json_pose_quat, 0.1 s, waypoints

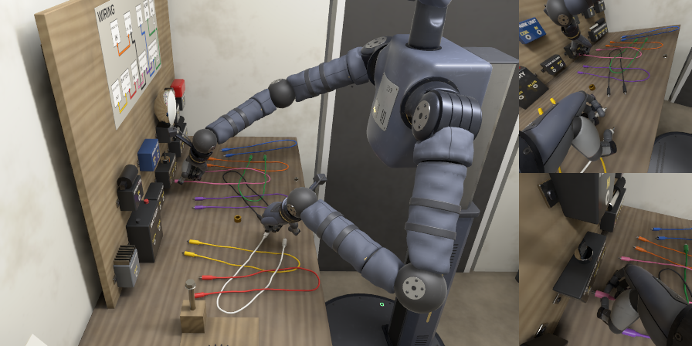R 687 -210 37, 46 21 -86, -7 -96 -27, 1, tips 18 35 106, 19 57 108, 6 46 62, -10 43 56, -22 42 50. L 359 51 48, -23 -25 -94, -74 67 1, 15, tips 17 -25 107, 17 -68 108, 6 -43 74, -10 -40 66, -21 -39 59. Base. Camera 466 983 781, -3 -86 -51, -100 3 1
{"right": {"position": [0.687, -0.210, 0.037], "rotation": [0.125, -0.962, 0.066, -0.233], "gripper": 0.001, "thumb": [0.018, 0.035, 0.106], "index": [0.019, 0.057, 0.108], "middle": [0.006, 0.046, 0.062], "ring": [-0.010, 0.043, 0.056], "little": [-0.022, 0.042, 0.050]}, "left": {"position": [0.359, 0.051, 0.048], "rotation": [0.159, 0.400, -0.900, 0.068], "gripper": 0.015, "thumb": [0.017, -0.025, 0.107], "index": [0.017, -0.068, 0.108], "middle": [0.006, -0.043, 0.074], "ring": [-0.010, -0.040, 0.066], "little": [-0.021, -0.039, 0.059]}, "base": [0.000, 0.000, 0.000]}

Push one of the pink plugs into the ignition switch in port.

{"right": {"position": [0.692, -0.210, 0.037], "rotation": [0.125, -0.962, 0.067, -0.234], "thumb": [0.019, 0.041, 0.104], "index": [0.019, 0.052, 0.105]}, "left": {"position": [0.359, 0.050, 0.047], "rotation": [0.163, 0.398, -0.900, 0.069], "thumb": [0.018, -0.025, 0.107], "index": [0.017, -0.069, 0.108], "middle": [0.006, -0.044, 0.073], "little": [-0.021, -0.039, 0.060]}}
